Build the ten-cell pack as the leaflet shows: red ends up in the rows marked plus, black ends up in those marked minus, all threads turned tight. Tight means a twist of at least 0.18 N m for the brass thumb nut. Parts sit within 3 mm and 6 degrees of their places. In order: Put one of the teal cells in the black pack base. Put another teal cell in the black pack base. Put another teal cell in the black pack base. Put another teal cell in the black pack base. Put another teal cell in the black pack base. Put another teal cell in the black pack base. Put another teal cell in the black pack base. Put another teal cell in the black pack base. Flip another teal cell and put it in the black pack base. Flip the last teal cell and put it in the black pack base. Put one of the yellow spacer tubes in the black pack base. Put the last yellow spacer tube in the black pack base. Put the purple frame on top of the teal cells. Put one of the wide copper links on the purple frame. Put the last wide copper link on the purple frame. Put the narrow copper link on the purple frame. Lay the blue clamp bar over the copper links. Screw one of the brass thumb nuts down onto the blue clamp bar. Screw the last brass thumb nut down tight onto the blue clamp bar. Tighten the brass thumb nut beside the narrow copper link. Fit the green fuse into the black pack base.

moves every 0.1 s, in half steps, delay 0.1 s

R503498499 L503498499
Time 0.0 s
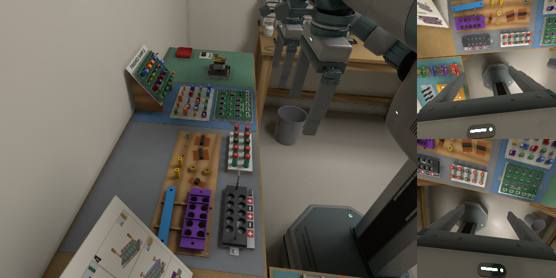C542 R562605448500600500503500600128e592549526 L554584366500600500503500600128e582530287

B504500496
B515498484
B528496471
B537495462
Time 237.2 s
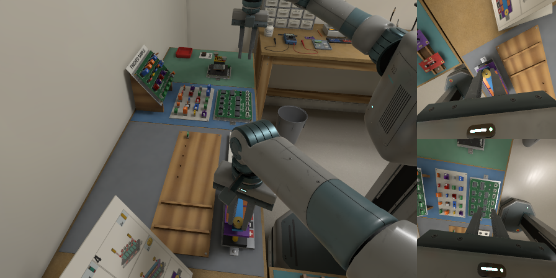C542 R539613500499600500600500490028e603564553 L523645333500600500413500550024e568565262

L502500501500642500500
L502500501500642500500e493506505
L502500501500642500500
L500500500500640500500
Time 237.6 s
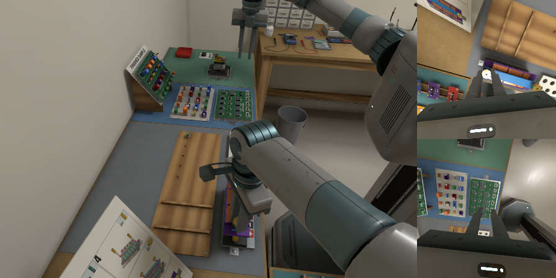C542 R539613500499600500600500490028e603564553 L523645333500600500475500597024e568566262

L500500500500640500500e495502504
L500500500500640500500
L500500500500634500500
L500500500500598500500
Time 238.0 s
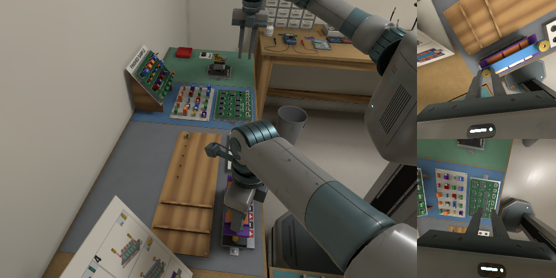C542 R539613500499600500600500490028e604564553 L523645333500600500550500586024e568566262

hold
hold
hold
hold
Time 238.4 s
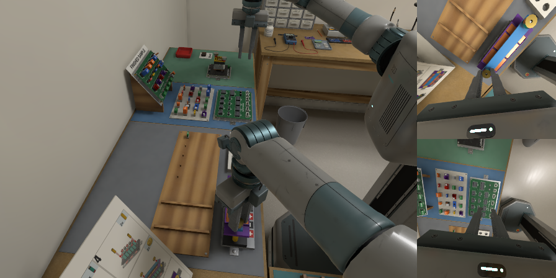C542 R539613500499600500600501490028e603564553 L523645333500600500576500565024e568567262

L500500500500500500500
L500500500500476500510
L502500501500434500509e494494506
L503500499500394500500
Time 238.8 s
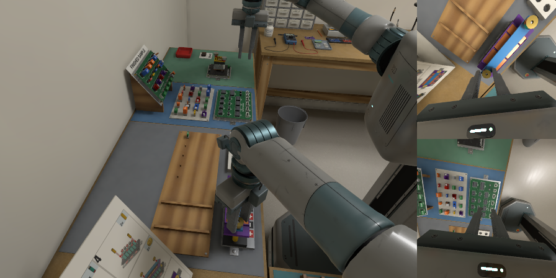C542 R539613500500600500600500490028e603564553 L523645333500600500568500573033e568567262

L504498500500372500500
L503498499500364500500e498492504
L503498499500360500500
L502498501500360500500
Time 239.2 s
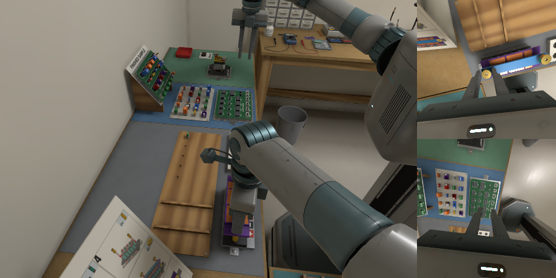C542 R539613500499600500600500490028e604564553 L523645333500600500501500600033e568566262

L502498501500360500500e499490502
L502498501500360500500
L503496499500360500500
L503498499500360500500
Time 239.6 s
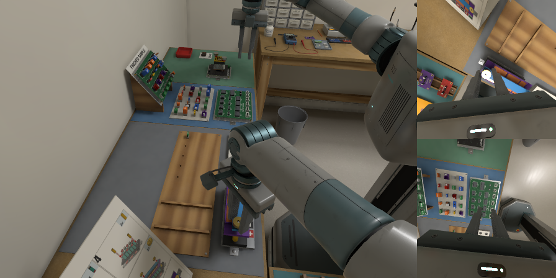C542 R539613500499600500600500490028e604564553 L523645333500600500438500578033e568565262

L503498499500360500500e499494502
L502500501500360500500
L502498501500360500500
L502498501500358500500e498492504
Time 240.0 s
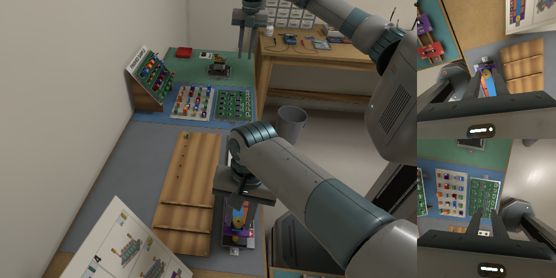C542 R539613500499600500600500490028e604564553 L523645333501600500401501511033e568564262

L503498499499358502500
L503498499499360502500
L502498501499360502500e499490502
L502498501500360500500
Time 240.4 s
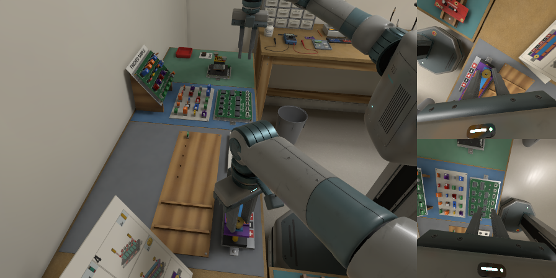C542 R539613500499600500600500490028e604564553 L523645333500600500422500438033e568563262

L502498501500360500500
L503498499500360500500e498492504
L503498499500360500500
L503498499500360500500
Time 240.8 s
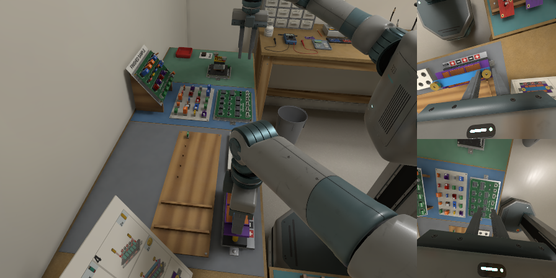C542 R539613500500600500600500490028e604564553 L523645333500600500499500400033e568562263

L502498501500360500500e494494506
L502498501500360500500
L500498500500360500500e497486505
L503498499500360500500
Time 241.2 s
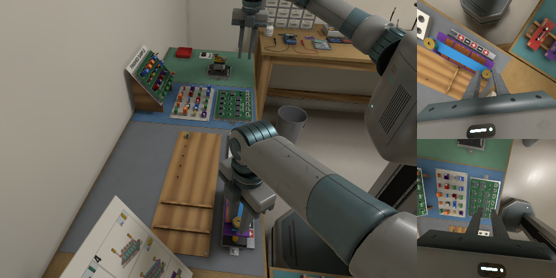C542 R539613500499600500600500490028e604564553 L523645333500600500562500422033e568561263

L503498499500360500500
L503498499500382500500
L503498499500424500500
hold
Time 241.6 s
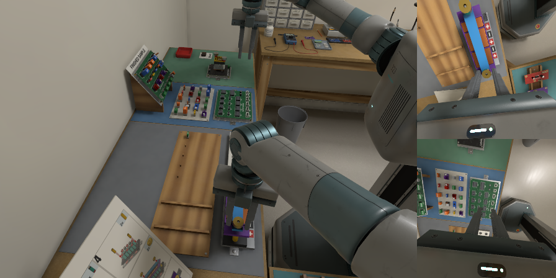C542 R539613500499600500600500490028e604564553 L523645333500600500599500483033e568560263

hold
hold
hold
L502500501500544500481e494496506
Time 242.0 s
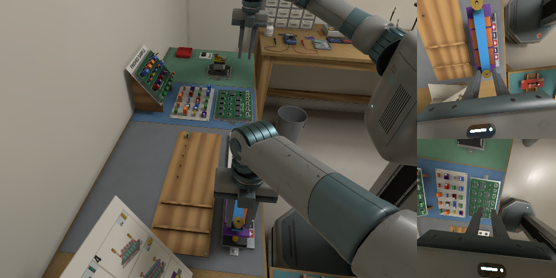C542 R539613500499600500600500490028e604564553 L523645333500600500600500492033e568560263

L502500501499588502500
L500498500499622502500
L502498501499634502500
L502498501500638500500e497504501
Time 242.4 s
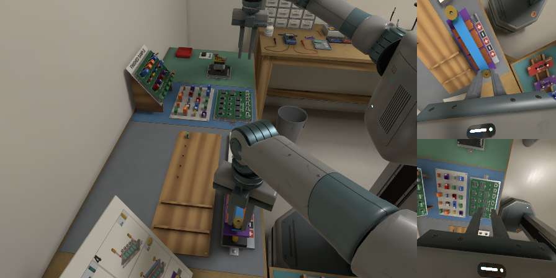C542 R539613500499600500600501490028e604564553 L523645333500600500586500449024e568560263

L502498501500640500500
L502498501500640500500
L502498501500640500500
L502498501500640500500e498504499
